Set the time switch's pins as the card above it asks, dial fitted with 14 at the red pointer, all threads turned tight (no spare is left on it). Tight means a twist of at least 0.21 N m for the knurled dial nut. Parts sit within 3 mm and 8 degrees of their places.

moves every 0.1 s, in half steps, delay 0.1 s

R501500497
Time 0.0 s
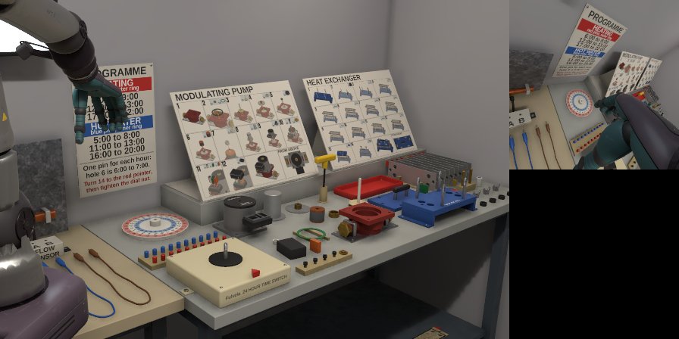C516 R420570553500600500524500597096t515488623i521606624m504606625r487607622l472604602e409491441

B500498500
B500494502
B500487503
B500480505
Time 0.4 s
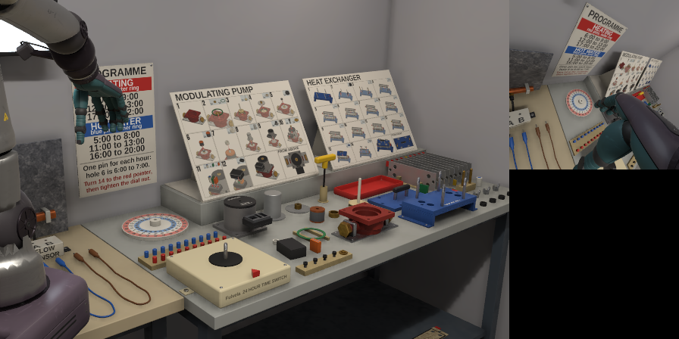C516 R421570552500600500524500597096t515488623i521606624m504606625r487607622l472604602e410491441

R506498498 B500473506
B500467508
B501461510
B501455512
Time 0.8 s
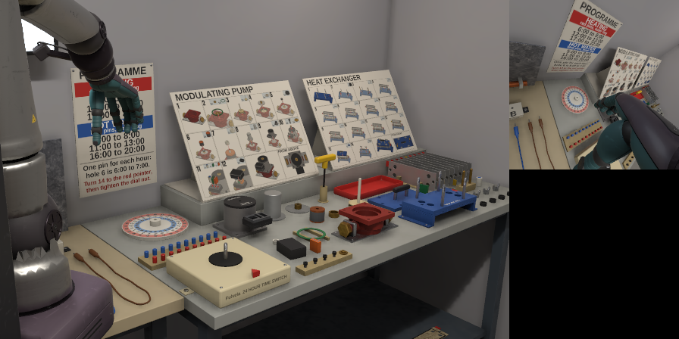C516 R431570550500600500522500598096t515488623i521606624m504606625r487607622l472604602e420491438

B501450513
B500445513
B501441514
B501437516
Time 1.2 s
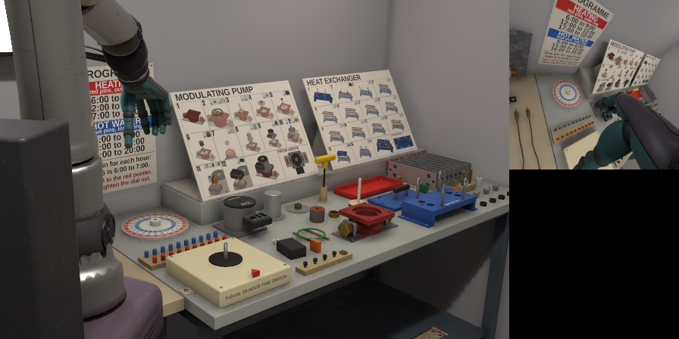C516 R447570546500600500518500598096t515488623i521606624m504606625r487607622l472604602e440491435

B501433517
B501430517
B501427518
B502426518
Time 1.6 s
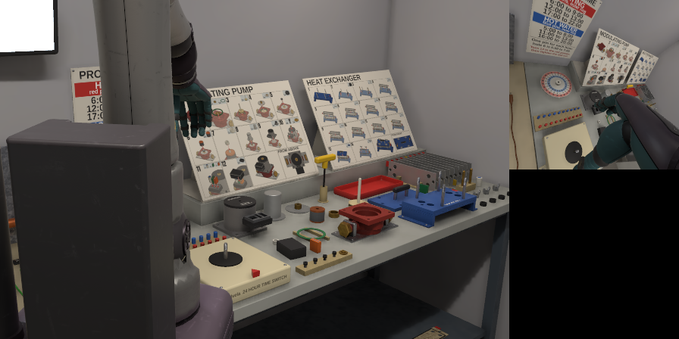C516 R469570542500600500513500599096t515488623i521606624m504606625r487607622l472604602e467491430

B502425519
B502424519
B501424519
B501424519
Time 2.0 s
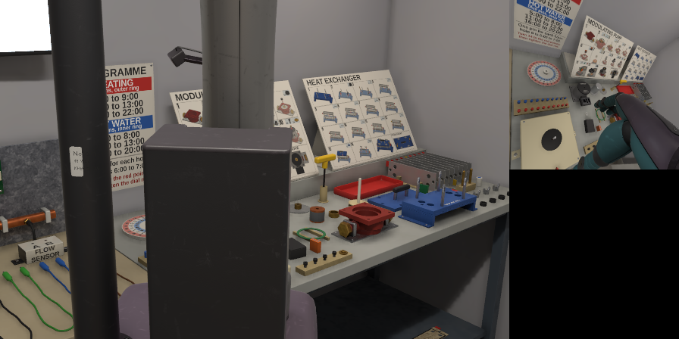C516 R494570539500600500508500600096t515488623i521606624m504606625r487607622l472604602e497491427

B501426518
B501427518
B501430517
B501433517
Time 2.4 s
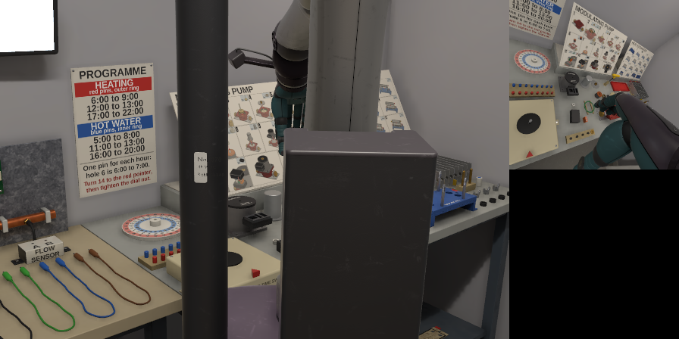C516 R519570536500600500502500600096t515488623i521606624m504606625r487607622l472604602e528491425

B502436516
B501440515
B501444514
B501449513
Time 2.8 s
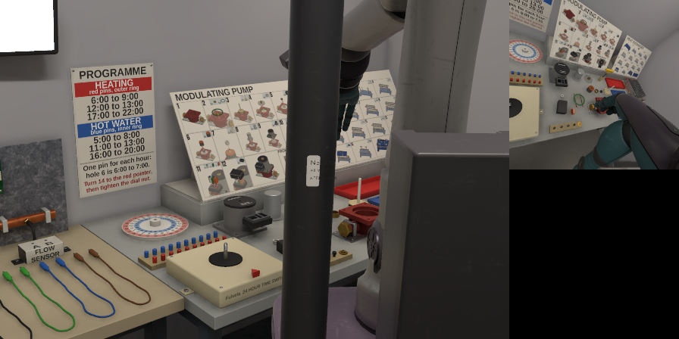C516 R540570536500600500498500600096t515488623i521606624m504606625r487607622l472604602e555491425

B501454511
B500461510
B500467508
B500473507
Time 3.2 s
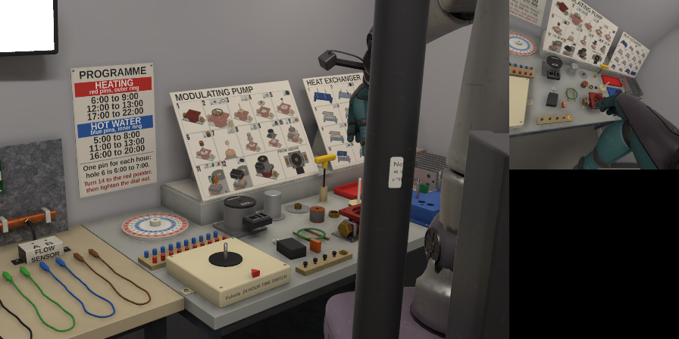C516 R553570536500600500495500600096t515488623i521606624m504606625r487607622l472604602e574491426

B500478505
B500485504
B500492502
B502497502
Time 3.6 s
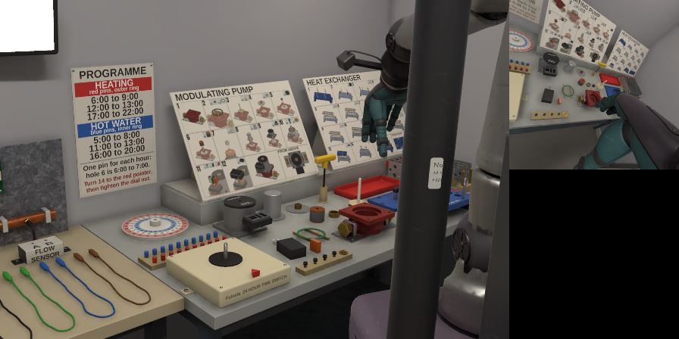C516 R561570536500600500493500600096t515488623i521606624m504606625r487607622l472604602e584491426

B509497505
B520495510
B532491516
B542488521
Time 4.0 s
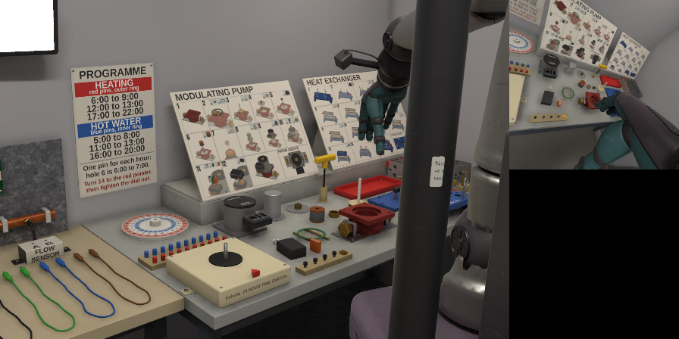C516 R559569540500600500491500600096t515488623i521606624m504606625r487607622l472604602e585491430

B550485525
B557483528
B562482531
B565482534
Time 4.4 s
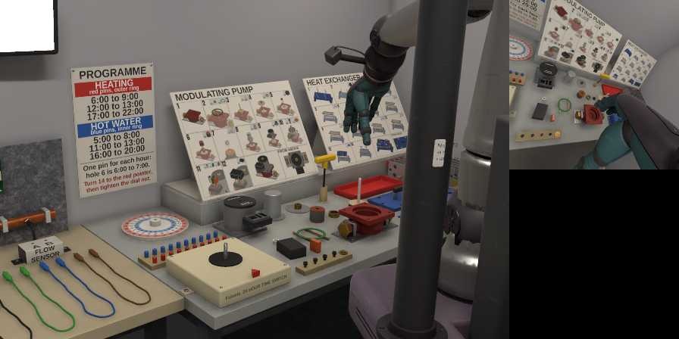C516 R556569557500600500485500599096t515488623i521606624m504606625r487607622l472604602e588491450

B567482535
B567481534
B565482533
B560483531
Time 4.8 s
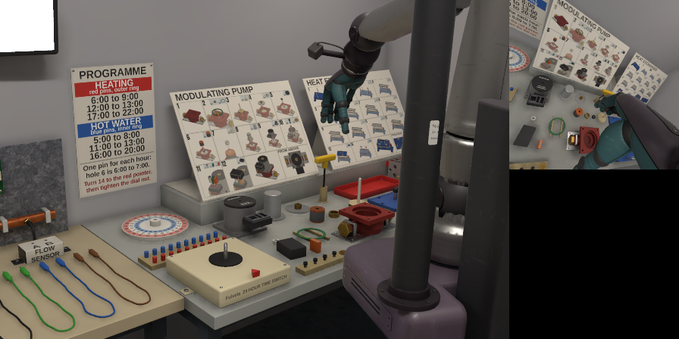C516 R546570586500600500474500597096t515488623i521606624m504606625r487607622l472604602e590491479

B555484529
B548486525
B540489520
B529491515
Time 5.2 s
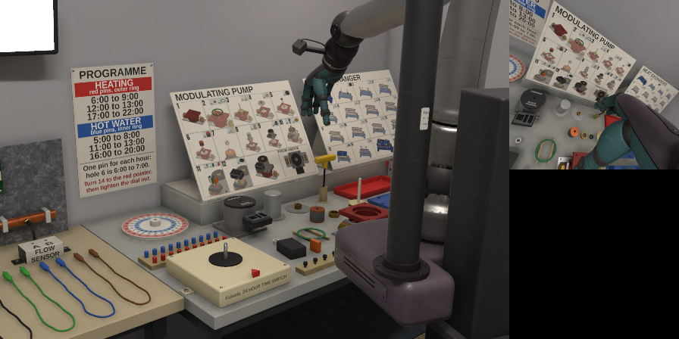C516 R538570605500600500466500594096t515488623i521606624m504606625r487607622l472604602e590491503

B519494510
hold
hold
hold
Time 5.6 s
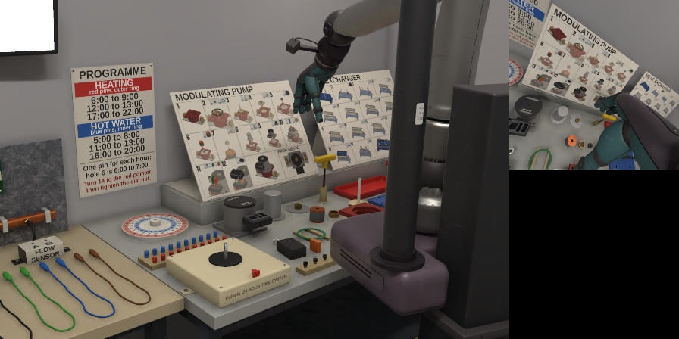C516 R535570611500600500464500593096t515488623i521606624m504606625r487607622l472604602e589491512

hold
hold
hold
hold
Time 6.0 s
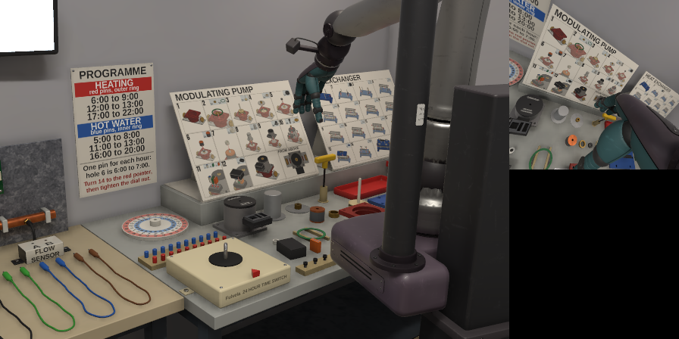C516 R535570610500600500464500593096t515488623i521606624m504606625r487607622l472604602e589491512

hold
Rm500499500
Ri498500500m500488501r500494501l500499500
Ri496500500m500457488r500467498l502482507
Ri495500500m502443464r502439474l505451500
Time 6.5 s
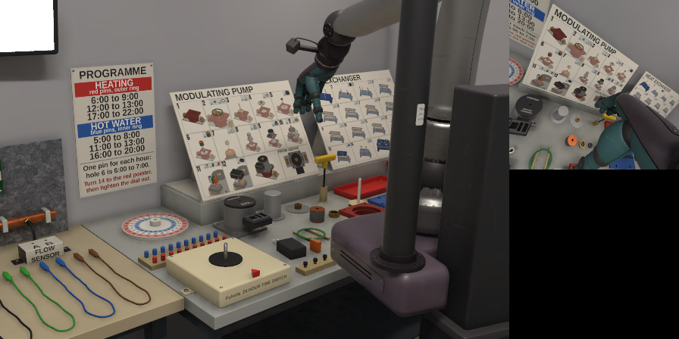C516 R535570610500600500464500593096t515488623i521606624m504603626r487605622l472604602e589491512

Rm502458455r502446453l507438474
Ri498500500m502482467r504472453l505458454
Rl503485462
Rm500498493r500499492l500501483
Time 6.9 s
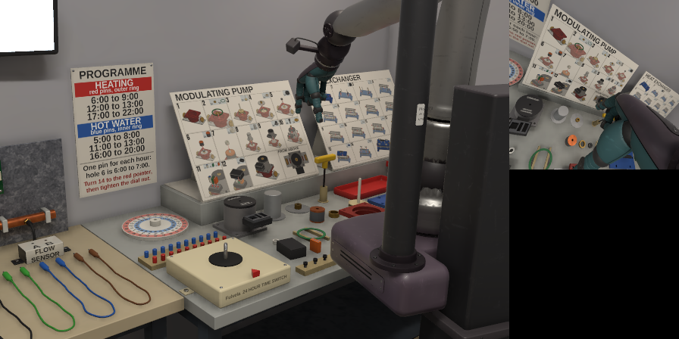C516 R535570610500600500464500593072t515488623i516605624m506545580r490540574l478538571e589491512

Rr500500498l500501494
R494500500500494500500t500510501i500490501m500500497r500500496l501501496
R477500500500484500500t500512501i500489501
R451502499500474500500t500514501i500486501
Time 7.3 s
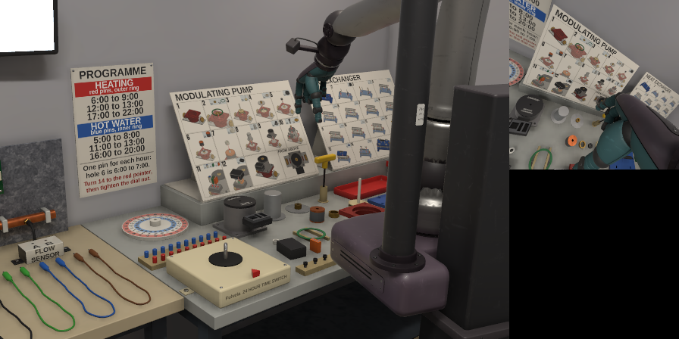C516 R534570610500600500462500593063t515494624i515599625m506544575r490540568l479539560e589491513

R423504499500466500500t500512500i500487500
R397506500500464500500t500513500i500487500
R380508500501464502500t500512500i500488500
R370508499501464502500t500504500i500496500
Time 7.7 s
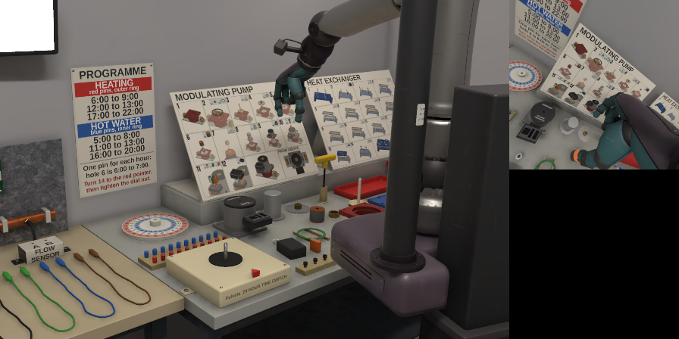C516 R520570611501600500445500584038t515510624i515582625m506544575r490540567l479539559e586491519

R366508496501464502500t501517498i501483498m500500498r500501498l500500499
R364508497500464500500t500502500i500497500m501500500r500500499l500500501
R367508498500466500500t499501500l500500501
R365508499501466502500t499496501i499506501m500500501
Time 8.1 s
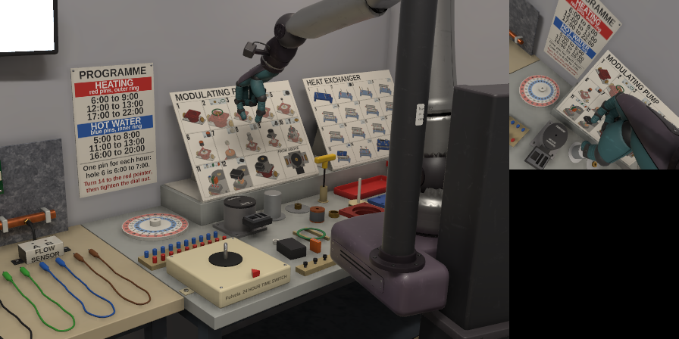C516 R500572610501600500431500572021t516521624i516570625m506544573r490540566l479539559e578492531

R367510498501466502500
R366512496499464503500
R367514498501464502500
R367516498501464502500
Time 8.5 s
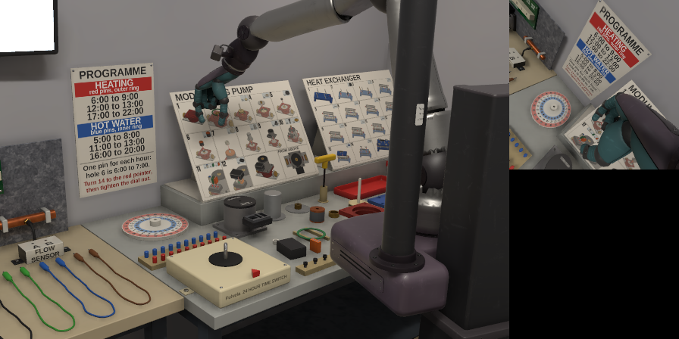C516 R473574610501600500416501554028t515517625i515576626m506544574r490540566l479539560e567497545

R369518498501464502500
R375522497501464502500
R390526498501466502500
R414528498501466502500
